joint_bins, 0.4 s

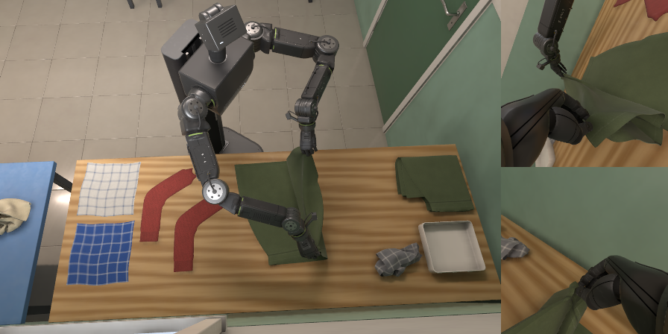R joints 64 43 -67 64 -144 49 -97, 719 -356 922, 34 23 -91, 72 -68 10, 0, tips 16 42 101, 19 52 106, 4 43 103, -10 42 102, -23 43 92. L joints 86 27 -89 111 60 -63 17, 493 -25 1001, 25 17 -95, -39 92 6, 0, tips 14 -40 102, 18 -51 106, 3 -49 106, -11 -43 102, -23 -44 92. Torso joints 739. Base. Camera 595 -645 2217, -20 32 -92, 85 53 0

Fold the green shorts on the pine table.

107 148 134 150 115 103 150 0 128 128 128 128 128 128 128 128 128 128 128 128 128 128 128 119 112 119 144 100 113 155 0 128 128 128 128 128 128 128 128 128 128 128 128 128 128 128 128 128 128 128
